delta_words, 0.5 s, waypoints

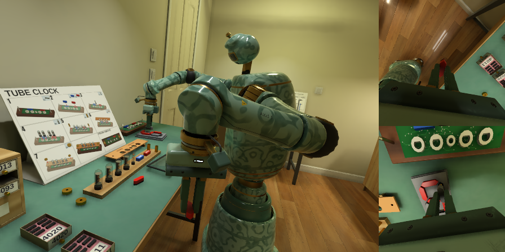R -195 310 1160, 0 100 -1, 13 1 99, 13. L 28 255 372, -1 100 0, -99 -1 -11, 13. Base. Camera 365, 3 24 97, 99 -11 0

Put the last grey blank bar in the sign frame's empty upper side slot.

R right 1 down 7 near 1 tipaway 1 cw 1 tipleft 5 close 4 L right 0 close 5 B500500500
